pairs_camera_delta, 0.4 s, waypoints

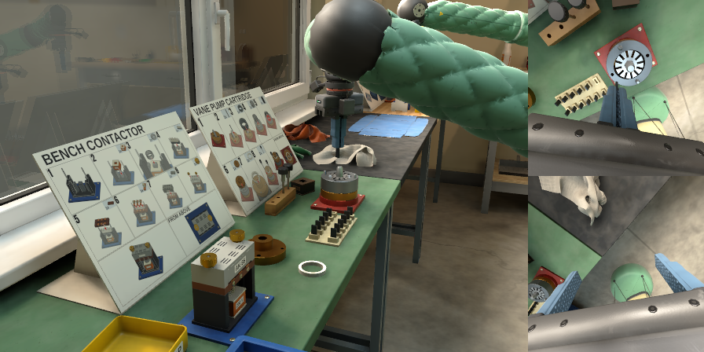R 440 -289 1544, 1 96 30, 87 -15 47, 110. L 185 -83 1255, 1 95 30, 92 -13 38, 3. Camera 474, -1 -95 -30

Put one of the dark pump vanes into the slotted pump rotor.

R: position x=+0 y=+0 z=+1 | L: position x=+15 y=+22 z=+62 rotation rx=+0.6 ry=+30.0 rz=+9.7 grip=-3
